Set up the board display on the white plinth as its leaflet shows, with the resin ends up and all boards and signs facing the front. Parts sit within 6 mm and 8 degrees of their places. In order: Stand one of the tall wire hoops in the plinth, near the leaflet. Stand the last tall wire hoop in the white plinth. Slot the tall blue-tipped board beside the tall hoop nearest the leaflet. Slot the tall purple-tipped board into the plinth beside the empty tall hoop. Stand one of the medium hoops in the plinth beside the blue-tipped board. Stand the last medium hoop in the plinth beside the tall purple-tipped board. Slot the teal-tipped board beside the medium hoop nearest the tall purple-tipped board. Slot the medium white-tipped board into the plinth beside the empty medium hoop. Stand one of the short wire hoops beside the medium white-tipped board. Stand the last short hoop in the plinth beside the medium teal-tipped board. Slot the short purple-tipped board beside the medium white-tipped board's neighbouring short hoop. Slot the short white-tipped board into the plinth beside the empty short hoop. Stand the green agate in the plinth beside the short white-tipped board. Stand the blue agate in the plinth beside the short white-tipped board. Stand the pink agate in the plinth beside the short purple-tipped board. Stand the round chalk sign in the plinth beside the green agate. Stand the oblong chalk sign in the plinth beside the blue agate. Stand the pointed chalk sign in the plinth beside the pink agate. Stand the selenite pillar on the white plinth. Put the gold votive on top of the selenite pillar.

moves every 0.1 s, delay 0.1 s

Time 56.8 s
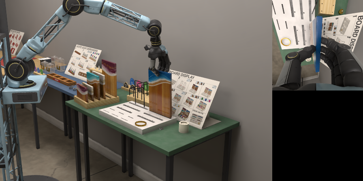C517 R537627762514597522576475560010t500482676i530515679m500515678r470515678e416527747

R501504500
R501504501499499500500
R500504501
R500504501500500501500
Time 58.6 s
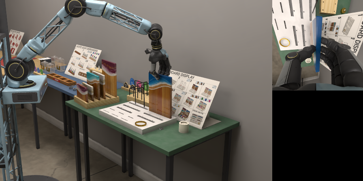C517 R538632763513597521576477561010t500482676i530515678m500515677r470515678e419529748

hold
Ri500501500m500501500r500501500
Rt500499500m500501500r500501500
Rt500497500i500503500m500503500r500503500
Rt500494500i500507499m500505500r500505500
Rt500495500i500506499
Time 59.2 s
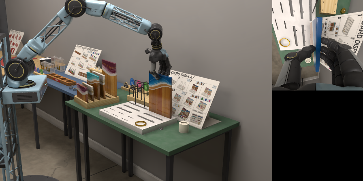C517 R538632763513597521576476561016t500479676i530517679m500518678r470518678e419529748

Rt500498500i500503500
Ri500501500
R500494500
R500485500
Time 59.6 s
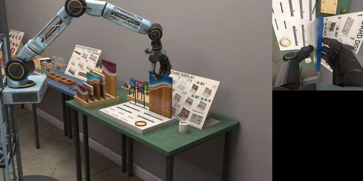C517 R537632763513597521576476561024t500475676i530523678m500522678r470522678e419529748

R499478501
R497477503
R493481508
R487487515
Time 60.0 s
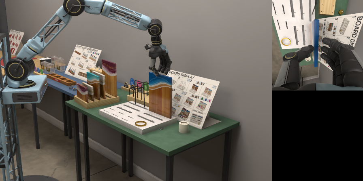C517 R537624764513597521576476561024t500475676i530523678m500522678r470522678e417527748

R480491523500501500500
R474494530
R470496537500501500500
R466498541
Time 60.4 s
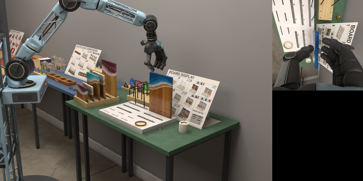C517 R529620773514597521576476560024t500475676i530523678m500522678r470522678e410521752

R464498543500501501500
R464498542500502500500
R465499542500502500500
R464499543
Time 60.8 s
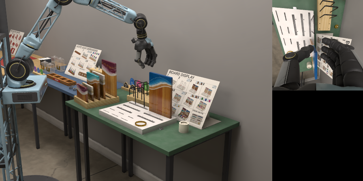C517 R515620790514597521577476558024t500475676i530523678m500522678r470522678e398513758

R464499543500501501500
R464500542500502500500
R464500542
R464500543500501500500
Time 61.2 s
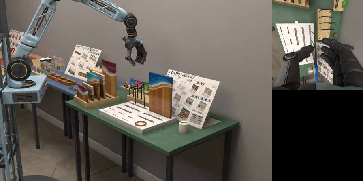C517 R500620808515597521579476556024t500475676i530523678m500522678r470522678e388507764

R465501543500502501500
R465501542
R465500542501501500500
R464500542501501500500
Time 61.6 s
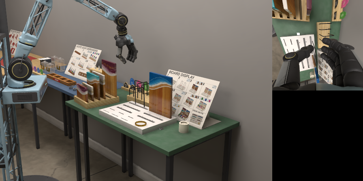C517 R485620826515597520580476555024t500475676i530523678m500522678r470522678e380504769

R464501542500501500500
R465501543500502500500
R465501542
R465501541
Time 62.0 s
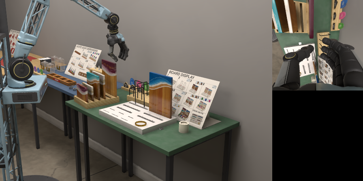C517 R470620845516597521581475553024t500475676i530523678m500522678r470522678e373502774

R469502537501501500500
R473503531
R479505524
R486506517
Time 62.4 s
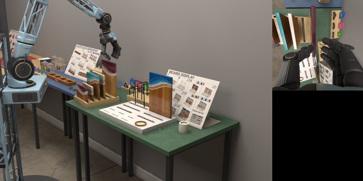C517 R457621860516596521582475551024t500475676i530523678m500522678r470522678e369501778

R492507510
R496506505500500500500
R498504501
hold
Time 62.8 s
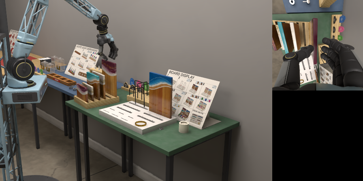C517 R453624865516596521582475551024t500475676i530523678m500522678r470522678e369502781

hold
R500501500
R499509500500499500500
R498517499
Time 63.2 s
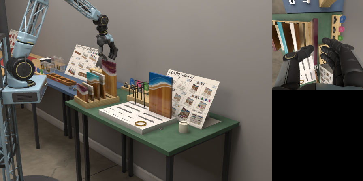C517 R453625866516596521582475551024t500475676i530523678m500522678r470522678e369502781

R498522499
R498521499
R499516500
R500510500
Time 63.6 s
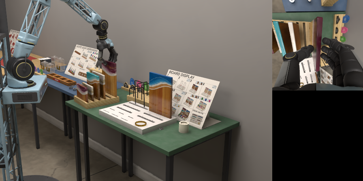C517 R452634865516596521582475552024t500475676i530523678m500522678r470522678e372504783

hold
hold
hold
R501501499t500504500i500497500m500497500r500496500
Rt500505500i500495500m500495500r500495500
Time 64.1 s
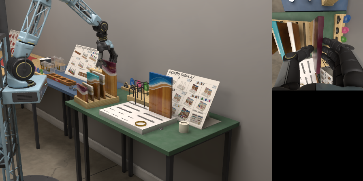C517 R452635865516596521582475552024t500475676i530523678m500522678r470522678e373504784

R501501499t500505500i500495500r500495500
Rt500505500i500495500m500495500r500495500
Rt500505500i500495500m500495500r500495500
Rt500501500i500495500m500495500r500498500
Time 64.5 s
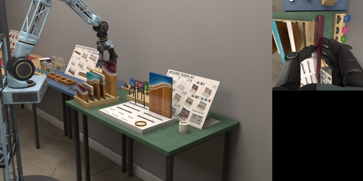C517 R452636865516596521582475552014t500480676i530518678m500518678r470517678e373504784

Rt500505498i500498499m500498499r500497499
Rt500513494i500495497m500495497r500494497
Rt500521491i500492496m500492496r500490496
Rt500522490i500490496m500490496r500489496
R500498500r500489496
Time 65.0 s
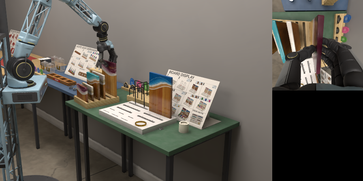C517 R452636865516596521582475552010t500482676i530516678m500516678r470515678e373504784

R500490500t500520491
R500481500
R500472499
R500469499
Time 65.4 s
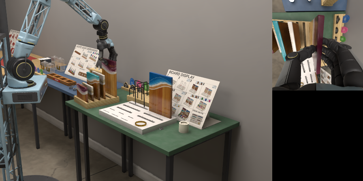C517 R452631865516596521582475552010t500482676i530516678m500516678r470515678e372504783

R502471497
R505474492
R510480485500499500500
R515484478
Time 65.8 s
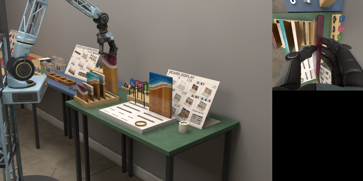C517 R454620863516596521582475552010t500482676i530516678m500515678r470515678e367501779

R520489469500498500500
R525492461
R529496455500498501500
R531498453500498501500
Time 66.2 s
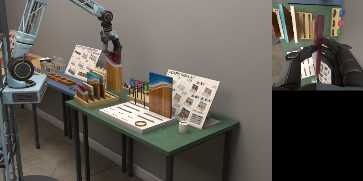C517 R463617849516596521580475554010t500482676i530516678m500515678r470515678e367500774

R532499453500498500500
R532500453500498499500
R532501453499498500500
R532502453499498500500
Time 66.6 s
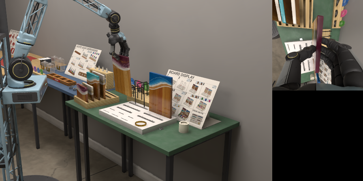C517 R476617829515596522578475557010t500483675i530516678m500516678r470515678e372501769

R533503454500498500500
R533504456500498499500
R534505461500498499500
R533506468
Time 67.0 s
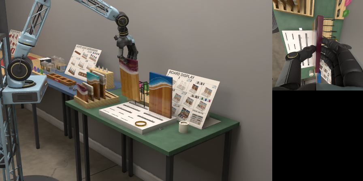C517 R490619811514597522576475560010t500483675i530516678m500516678r470515678e380503764

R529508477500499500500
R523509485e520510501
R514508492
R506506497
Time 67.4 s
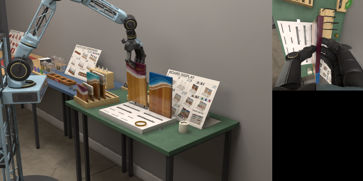C517 R502623802513597522576476561010t500483675i530516678m500516678r470515678e390508762

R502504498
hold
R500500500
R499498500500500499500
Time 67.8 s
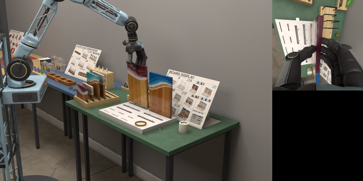C517 R503625801513597522576476561010t500483675i530516678m500516678r470515678e392509762

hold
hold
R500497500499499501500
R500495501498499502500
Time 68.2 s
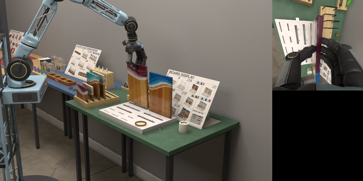C517 R503625801514597522576476561010t500483675i530516678m500516678r470515678e391509762

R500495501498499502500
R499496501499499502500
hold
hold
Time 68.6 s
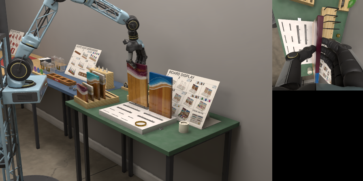C517 R502624802510598520575480563010t500483675i530516678m500516678r470515678e393510763

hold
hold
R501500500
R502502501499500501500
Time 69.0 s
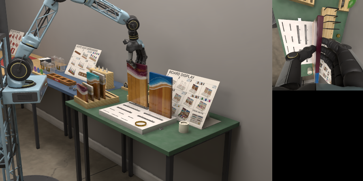C517 R503624802510598520575480563010t500483675i530516678m500516678r470515678e393510763

R502504501499499501500
R502504501499499501500
R500504500
R500504500
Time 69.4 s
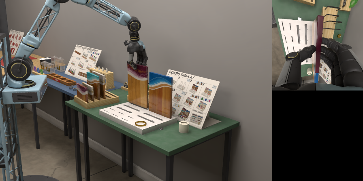C517 R504626802509598518575482563010t500483675i530516678m500516678r470515678e395511764

R499504500
R500504500
R500504500
R499498500
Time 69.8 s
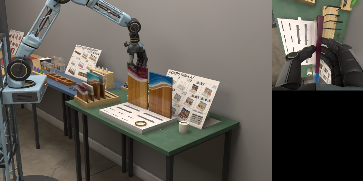C517 R504628802509598518575481563010t500483675i530516678m500516678r470515678e396512764

Rt500518492i500489496m500489496r500488495
hold
hold
hold
hold
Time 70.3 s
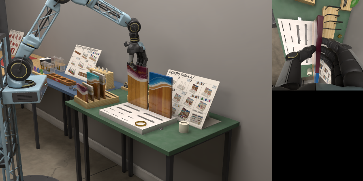C517 R503628802509598518575482563010t500483675i530516678m500516678r470515678e396512764

R499494499
R498490498
R498489498
R498492498
R498495498
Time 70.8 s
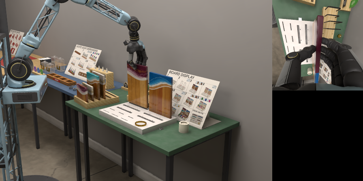C517 R503626802509598518575481563010t500483675i530516678m500516678r470515678e394511764

hold
hold
R500498500
hold
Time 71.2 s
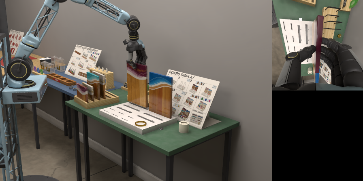C517 R502625801509598518575481563010t500483675i530516678m500516678r470515678e394510764

hold
hold
R501500501
R502501502
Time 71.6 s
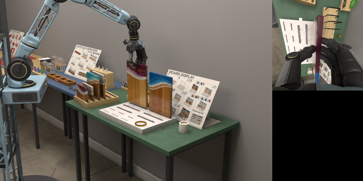C517 R503625801509598518575482563010t500483675i530516678m500516678r470515678e394510764

R503502503500501500500
R502503502
R501503501
R500504500
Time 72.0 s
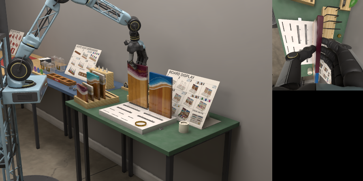C517 R504626802509598518576482563010t500483675i530516678m500516678r470515678e395511764

R499504500
R499504500
R500503500
R501503500
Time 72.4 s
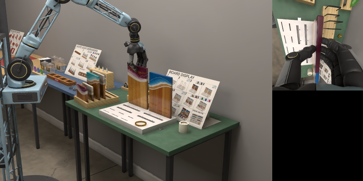C517 R504629802509598518576482563010t500483675i530516678m500516678r470515678e396512765

R501504501499500501500
R501504501
R501504501
R501504500
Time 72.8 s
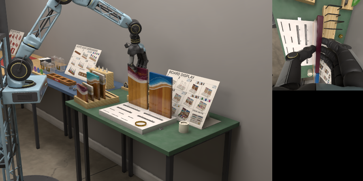C517 R504631803508598517576483563010t500483675i530516678m500516678r470515678e398513765

R500504500
R500504501
R500503500
R500504500
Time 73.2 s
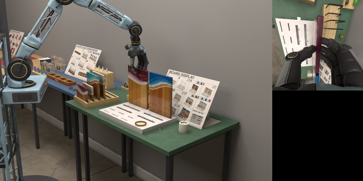C517 R505634803508598517576483563010t500483675i530516678m500516678r470515678e399514766

R499498500
hold
hold
hold
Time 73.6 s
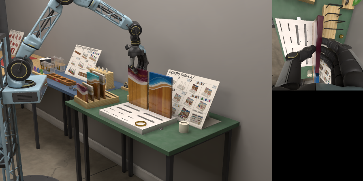C517 R505634803508598517576483563010t500483675i530516678m500516678r470515678e399514766

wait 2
R500499500t500511496i500493497m500493497r500493497
Rt500502500i500499500m500499500r500499500
Rt500499500i500501500m500501500r500501500
hold
Rt500499499i500501499m500501499r500501499
Ri500501500
R500499499t500496500i500504500m500504500r500504500
Rt500494500i500504500m500505500r500505500
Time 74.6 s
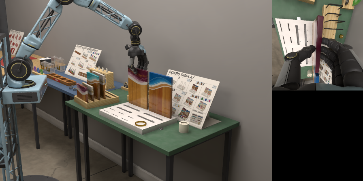C517 R505633803508598517576483563015t500480675i530518678m500518677r470518678e399514766

Rt500495500
Rt500498500m500502500
Rr500500501
R500494500t500504500i500497500m500497500r500497500
R500485500t500502500i500499500m500499500r500499500
